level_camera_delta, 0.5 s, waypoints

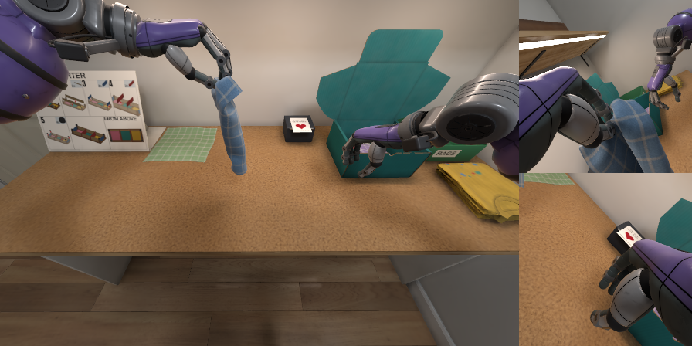R 240 301 314, -1 100 1, -34 -1 94, 32, tips 15 23 124, 21 71 125, 4 70 125, -13 71 122. L -75 120 360, 54 83 16, -79 56 -23, 0, tips 16 -42 123, 21 -56 125, 4 -57 125, -12 -51 122. Base. Head 0 46. Camera 463, 0 72 70, 100 0 0

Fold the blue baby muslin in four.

R499499500t500499500i500500500m500499500 L440560520497515512500t500490496i499507497m500504499r500500500 B500500500 E500501
